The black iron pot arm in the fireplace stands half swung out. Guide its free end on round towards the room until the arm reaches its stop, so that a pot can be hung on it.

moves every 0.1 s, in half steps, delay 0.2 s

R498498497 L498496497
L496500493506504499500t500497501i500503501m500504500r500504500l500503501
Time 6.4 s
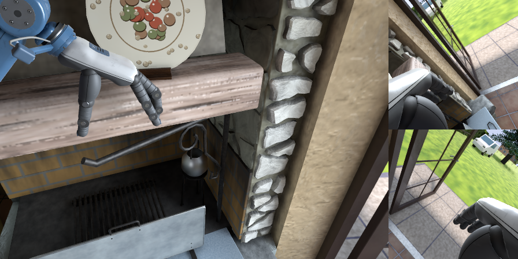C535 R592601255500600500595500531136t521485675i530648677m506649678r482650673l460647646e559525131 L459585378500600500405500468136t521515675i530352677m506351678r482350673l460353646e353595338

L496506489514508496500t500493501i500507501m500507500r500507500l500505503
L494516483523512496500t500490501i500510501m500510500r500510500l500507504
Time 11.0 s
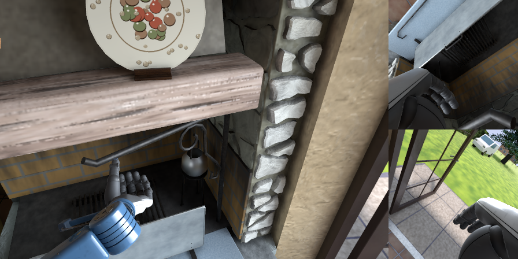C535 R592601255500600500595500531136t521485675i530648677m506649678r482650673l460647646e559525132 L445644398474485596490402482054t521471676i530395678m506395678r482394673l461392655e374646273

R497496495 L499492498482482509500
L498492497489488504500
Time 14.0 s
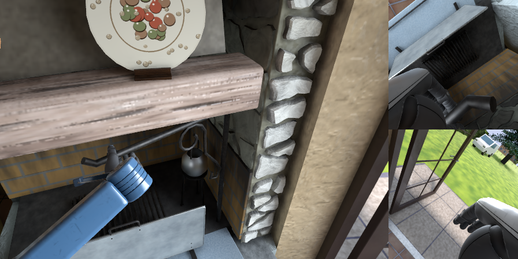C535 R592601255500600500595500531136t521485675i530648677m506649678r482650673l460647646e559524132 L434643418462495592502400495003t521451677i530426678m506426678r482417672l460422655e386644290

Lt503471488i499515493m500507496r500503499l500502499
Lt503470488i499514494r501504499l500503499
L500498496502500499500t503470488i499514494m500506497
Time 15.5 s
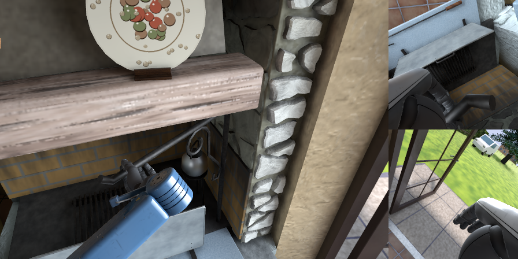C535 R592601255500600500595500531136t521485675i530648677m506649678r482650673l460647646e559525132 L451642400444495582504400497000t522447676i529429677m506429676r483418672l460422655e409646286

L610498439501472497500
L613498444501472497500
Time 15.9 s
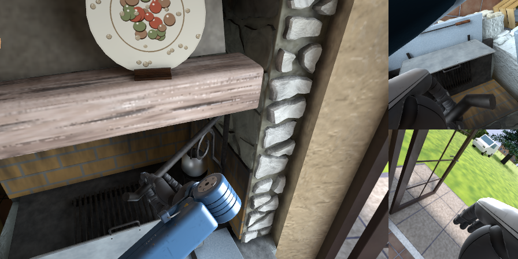C535 R592600255500600500595500531136t521485675i530648677m506649678r482650673l460647646e559524132 L469642386430496571504400499000t523447676i529429677m506430676r483418672l461423655e432643285

R501500497 L613496463501476497500
L603494469501478497500
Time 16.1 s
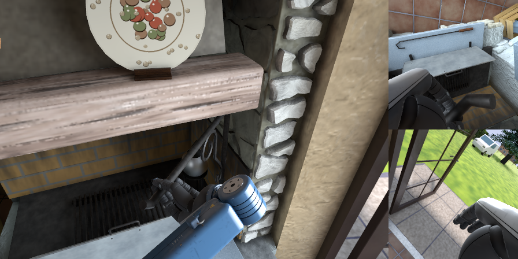C535 R592600255500600500595500531136t521485675i530648677m506649678r482650673l460647646e559524132 L479642381423496564504400499000t523447676i529429677m506430676r483418672l461423655e444639284

L586494476501484497500
L569494482501490497500
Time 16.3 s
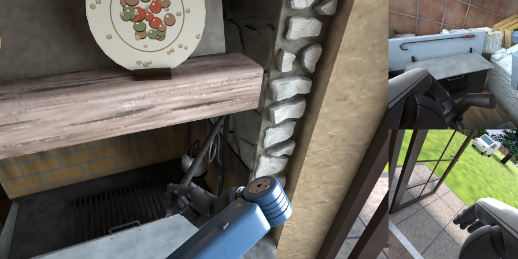C535 R592600255500600500595500531136t521485675i530648677m506649678r482650673l460647646e559525132 L490642376419496558505400500000t523447675i529429677m506430676r483418672l461423655e455633285

L546494487
hold
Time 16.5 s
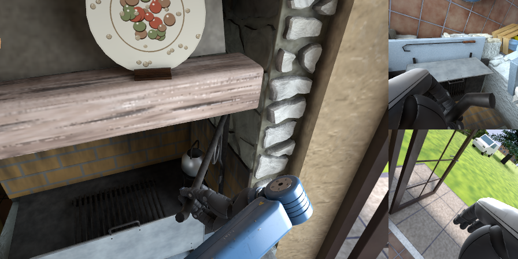C535 R592601255500600500595500531136t521485675i530648677m506649678r482650673l460647646e559524132 L498642373415496553505400500000t523446675i529429677m506429676r483418672l461423655e465628284

L512494497
hold
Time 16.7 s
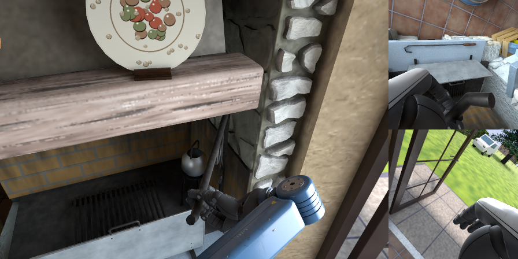C535 R592601255500600500595500531136t521485675i530648677m506649678r482650673l460647646e559524132 L502642372414496551505400501000t523446675i529428677m506429676r483418672l461423655e469625284

L508494498501500497500e525482492
L512494497
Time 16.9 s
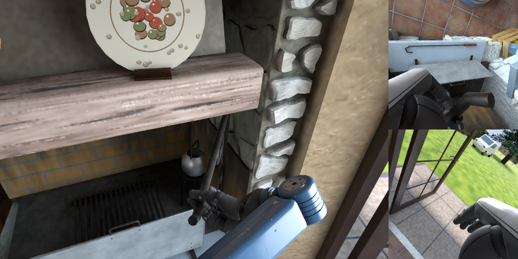C535 R592600255500600500595500531136t521485675i530648677m506649678r482650673l460647646e559524132 L503642372414496551505400501000t523446675i529428677m506429676r483418672l461423655e469625284

L517494497502498499500
L520494495502498499500
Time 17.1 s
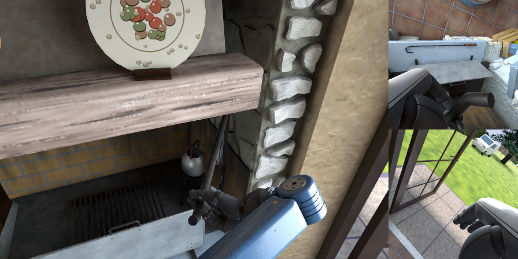C535 R592600255500600500595500531136t521485675i530648677m506649678r482650673l460647646e559524132 L503642372414497551504400501000t523446675i529428677m506429676r483418672l461423655e470625283

L520494495
L520494495501498497500
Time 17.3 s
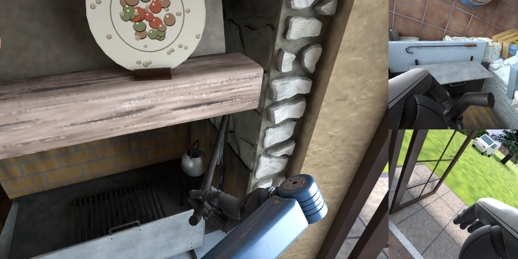C535 R592600255500600500595500531136t521485675i530648677m506649678r482650673l460647646e559524132 L503642372414497550504400501000t523446675i529428677m506429677r483418672l461423655e471624282

L523494496502496499500
L523494496e534470506
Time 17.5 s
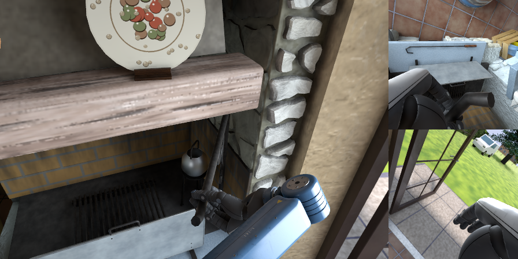C535 R592600255500600500595500531136t521485675i530648677m506649678r482650673l460647646e559524132 L505642371413497550504400501000t523446675i529428677m506429677r483418672l461423655e472623282

L523494496503498498500e532472502
L522494494502498496500e530474503
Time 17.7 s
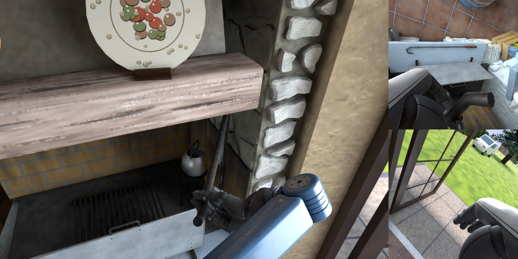C535 R592600255500600500595500531136t521485675i530648677m506649678r482650673l460647646e559524132 L506642371413497549504400501000t523446675i529428677m506429677r483418672l461423655e474621283

L523494496501496497500e528472509
L521494497e529472510
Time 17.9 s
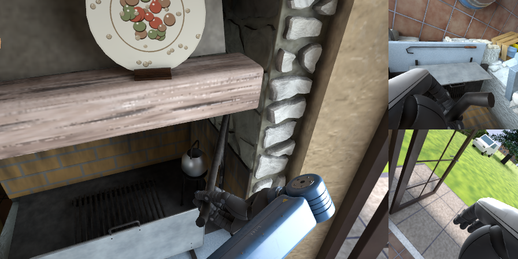C535 R592600255500600500595500531136t521485675i530648677m506649678r482650673l460647646e559524132 L507642371412496548505400501000t523446675i529428677m506429677r483418672l461423655e476620282

L498498497500500500500e508492505
L499496498502502499500
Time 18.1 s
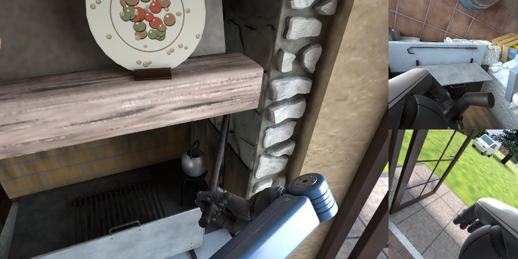C535 R592601255500600500595500531136t521485675i530648677m506649678r482650673l460647646e559524132 L508642370412497547504400501000t523446675i529428677m506429677r483417672l461423655e477619282

hold
hold
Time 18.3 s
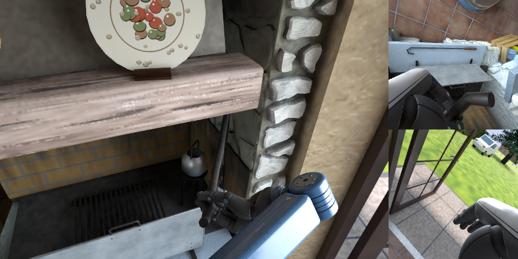C535 R592600255500600500595500531136t521485675i530648677m506649678r482650673l460647646e559524132 L508642370412497547504400502000t523445675i529428677m506429676r483418672l460423655e477619282

R496498498
L503496498
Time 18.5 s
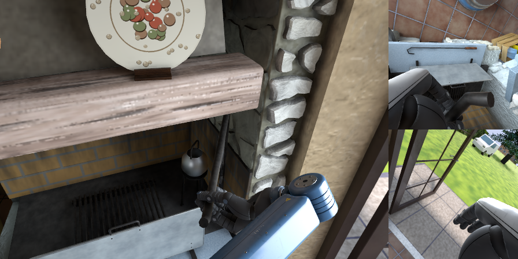C535 R593601255500600500595500531136t521485675i530648677m506649678r482650673l460647646e559524132 L508642370412497548504400501000t523445675i529428677m506430676r483418672l460423655e477620282

L498498497500500500500
hold
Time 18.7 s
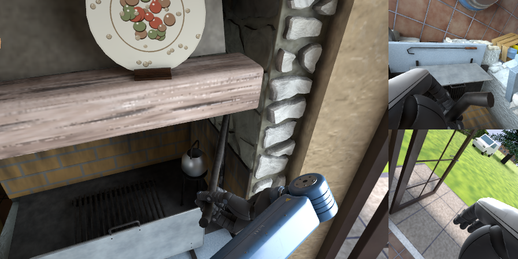C535 R592601255500600500595500531136t521485675i530648677m506649678r482650673l460647646e559524132 L508642370412497547504400501000t523445675i529428677m506430676r483418672l460423655e477620282

hold
hold
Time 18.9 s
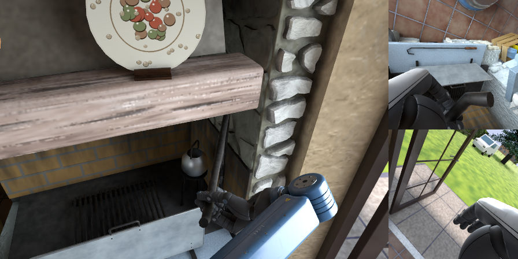C535 R592601255500600500595500531136t521485675i530648677m506649678r482650673l460647646e559524132 L508642370412497548504400502000t523445675i529428677m506430676r483418672l460423655e477620282

hold
L496496498500500500500
hold
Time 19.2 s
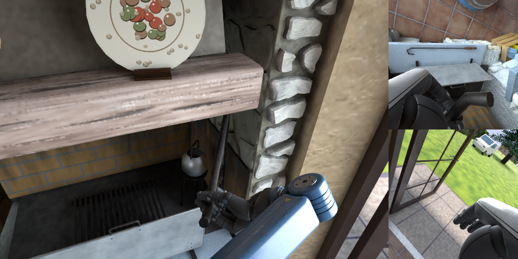C535 R592601255500600500595500531136t521485675i530648677m506649678r482650673l460647646e559524132 L508642370412497548504400502000t523445675i529428677m506430676r483418672l460423655e476620282

hold
hold
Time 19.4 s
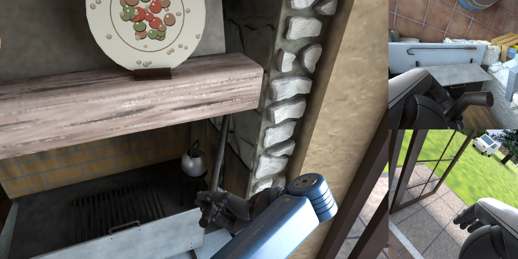C535 R592601255500600500595500531136t521485675i530648677m506649678r482650673l460647646e559524132 L508642370412497548504400502000t523445675i529428677m506430676r483418672l460423655e476620282

Lt501483494i500510496m500503498r500502499
Lt500497499i500502499m500501500r500501500l501500500
Lt500501500i500499500m500499500r500499500l500499500
hold
Lt500501500i500499500m500499500r500498500l500498500
Lm500499500r500498500l500498500
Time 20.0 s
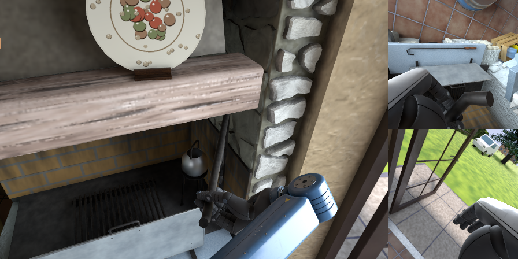C535 R592601255500600500595500531136t521485675i530648677m506649678r482650673l460647646e559524132 L508642370412497548504400502000t523447675i530427677m506429676r482417672l460423655e476620282

Lt500504500i499496500m500495500r500496500l500497500
Lt499510500i500488500m500487500r500492500l500488500
Lt499513501i500484501m500486501r500490500l501488500
Lt499513501i501485501m500484501r500489500l501487500
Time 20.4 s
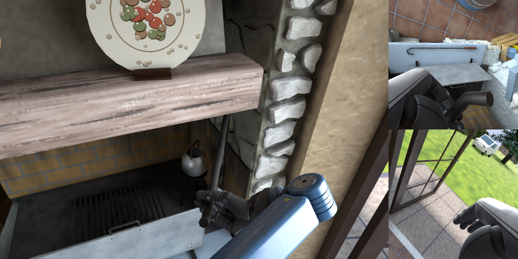C535 R592601255500600500595500531136t521485675i530648677m506649678r482650673l460647646e559524132 L508642370412497548504400502001t523448675i529426677m506427676r482415672l460420655e476620282

R498498497 Lt499507501r500494500l501491500
Lm500494501r500498500
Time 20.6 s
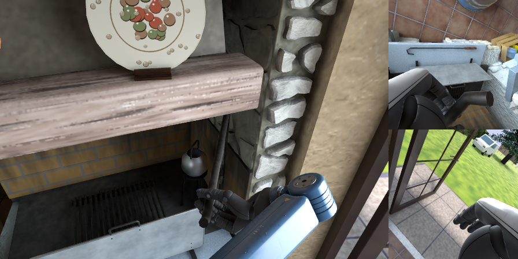C535 R592601255500600500595500531136t521485675i530648677m506649678r482650673l460647646e559524132 L508642370412497548504400502019t522456676i529416677m506417677r482409672l460411655e476620282

Lt500499501r500501500
Lt500498500i500499500r500502500
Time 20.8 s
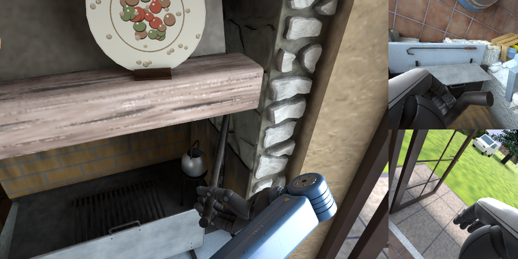C535 R592601255500600500595500531136t521485675i530648677m506649678r482650673l460647646e559524132 L508642370412497548504400502033t521463676i530408678m506409677r482403672l461405655e476620282

Lt500498500r500502500
hold
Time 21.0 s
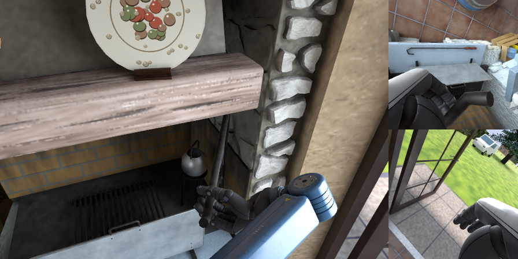C535 R592601255500600500595500531136t521485675i530648677m506649678r482650673l460647646e559524132 L508642370412497548504400502034t521463677i530407678m506407678r482403672l461403655e476620282

Lt500499500
hold
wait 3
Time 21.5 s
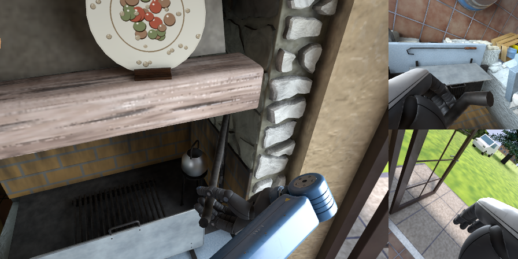C535 R592601255500600500595500531136t521485675i530648677m506649678r482650673l460647646e559524132 L508642370412497548504400502033t521461677i530406678m506407678r483405672l461403655e476620282

L497496495502500499500
L494494494503498498500
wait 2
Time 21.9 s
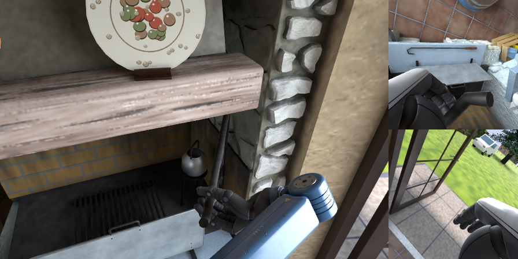C535 R592601255500600500595500531136t521485675i530648677m506649678r482650673l460647646e559524132 L508642370412497548504400501033t521461677i530406678m506407678r483405672l461403655e476620282

L498496497
hold
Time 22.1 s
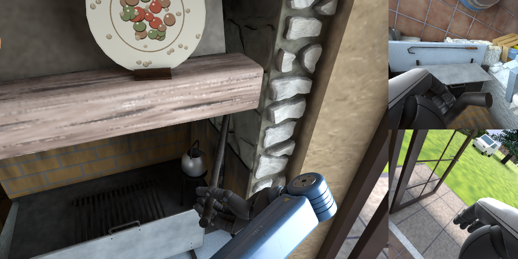C535 R592601255500600500595500531136t521485675i530648677m506649678r482650673l460647646e559524132 L507641370412497547503400501033t521461677i530406678m506407678r483405672l461403655e476620281

L506496494500502500500t500503500i500497500m500497500r500498500l500497500
L519496489500504500500t500506500i500494500m500493500r500494500l500494500
L534496479500510500500t500509500i500491500m500490500r500491500l500491500
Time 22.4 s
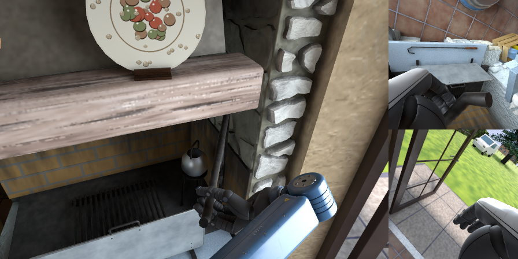C535 R592601255500600500595500531136t521485675i530648677m506649678r482650673l460647646e559524132 L507641370412497547503400501033t521461677i530406678m506407678r483405672l461403655e476620281

L549496468500516500500t500511500i500490500m500489500r500490500l500490500
L560498460502522499500t500511500i500489500m500489500r500489500l500489500
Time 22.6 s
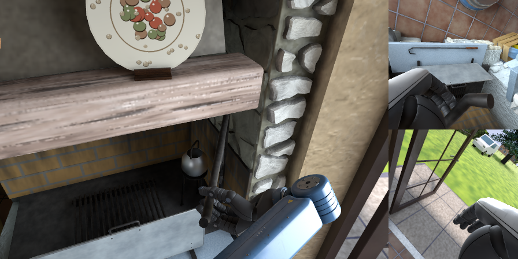C535 R592601255500600500595500531136t521485675i530648677m506649678r482650673l460647646e559524132 L510641369413497549504400501041t521465677i530402678m506402678r482401672l461398655e477620281

L567498453502526499500t500511500i500489500m500489500r500489500l500490500e515492482
L562498456500526500500t500511500i500489500m500489500r500489500l501493500e508494490
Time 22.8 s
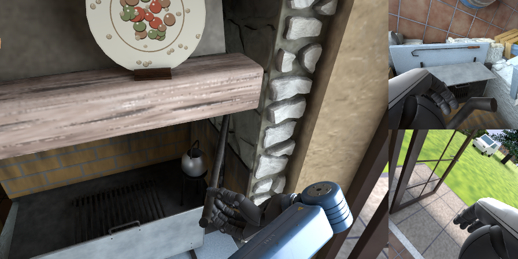C535 R592601255500600499595500531136t521485675i530648677m506649678r482650673l460647646e559524132 L516641366416497554504400501055t521471677i530395678m506395678r482395672l461392655e478619279

L550500463500522500500t500512500i500489500m500489500r500489500l500489500e510492497
L532500476500514500500t500512500i500489500m500490500r500489500l500488499e515488498
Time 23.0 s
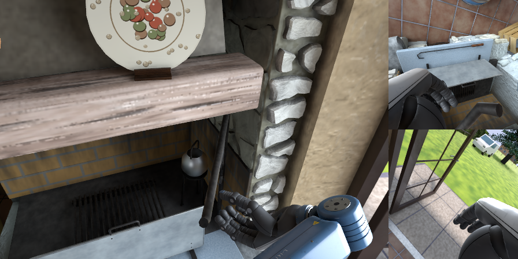C535 R593601255500600500595500531136t521485675i530648677m506649678r482650673l460647646e559524132 L524641362422497562503400500069t521478677i530388678m506388678r482387672l461385655e479619276

L513498490t500511500i500489500m500490500r500489500l500489499
Lt500511500i500489500m500489500r500489500l500492498
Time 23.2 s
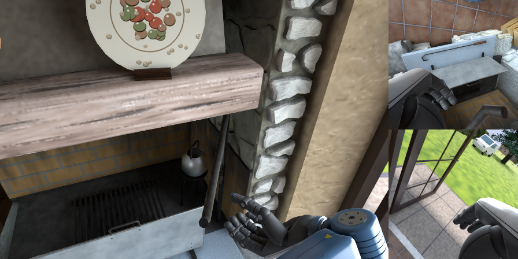C535 R592601255500600500595500531136t521485675i530648677m506649678r482650673l460647646e559524132 L529642358426497567503400499083t521486677i530381678m506381678r482380672l461378655e479620275

Lt500511500i500489500m500489500r500489500l500491497
Lt500511500i500490500m500489500r500490500l500491496
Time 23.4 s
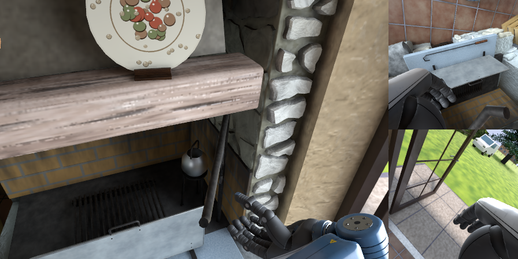C535 R592601255500600500595500531136t521485675i530648677m506649678r482650673l460647646e559524132 L530642358427497568503400499097t521493677i530374678m506374678r482373672l461371654e479620274

Lt500511500i500490500m500489500r500490500l500491496
Lt500511500i500490500m500489500r500490500l499491496
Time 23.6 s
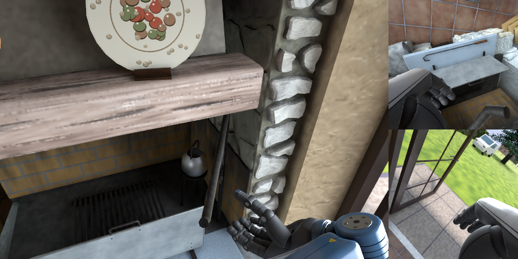C535 R592601255500600500595500531136t521485675i530648677m506649678r482650673l460647646e559524132 L530642358427497568503400500112t521500677i530367678m506367678r482366673l461365652e479620274

Lt501510499i500495500m500489500r500491500l499491495
Li500494499r500492500l499493496
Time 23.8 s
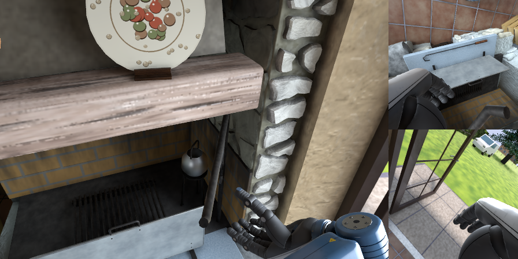C535 R592601255500600500595500531136t521485675i530648677m506649678r482650673l460647646e559524132 L530642358427497568503400500126t521507677i530360678m506360678r482359673l461361650e479620274

Ll500495497
Lr500498500
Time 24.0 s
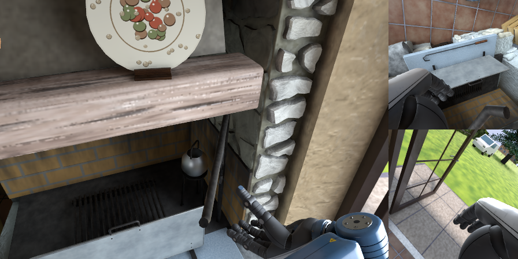C535 R592601255500600500595500531136t521485675i530648677m506649678r482650673l460647646e559524132 L530642358427497568503400500136t521514676i530356678m506353678r482353673l461358648e479620274

hold
hold
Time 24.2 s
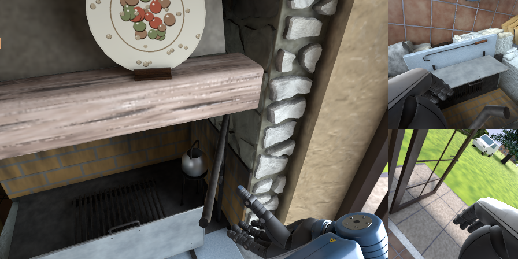C535 R592601255500600500595500531136t521485675i530648677m506649678r482650673l460647646e559524132 L530642358427497568503400500136t522515675i530352677m506351678r482350673l461356648e479620274

hold
hold
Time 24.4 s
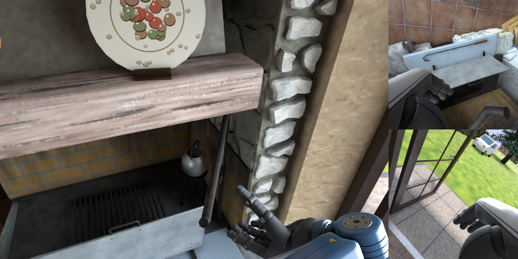C535 R592601255500600500595500531136t521485675i530648677m506649678r482650673l460647646e559524132 L530642358427497568503400500136t522515675i530352677m506351678r482350673l461356648e479620274

hold
hold
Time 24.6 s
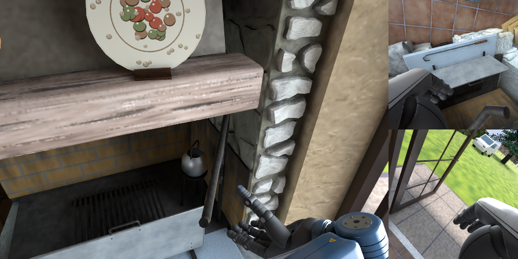C535 R592601255500600500595500531136t521485675i530648677m506649678r482650673l460647646e559524132 L530642358427497568503400500136t522515675i530352677m506351678r482350673l461356648e479620274

hold
hold
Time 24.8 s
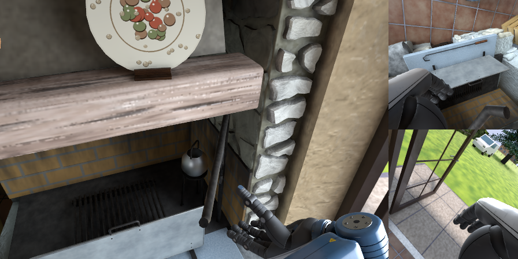C535 R592601255500600500595500531136t521485675i530648677m506649678r482650673l460647646e559524132 L530642358427497568503400500136t522515675i530352677m506351678r482350673l461356648e479620274

done
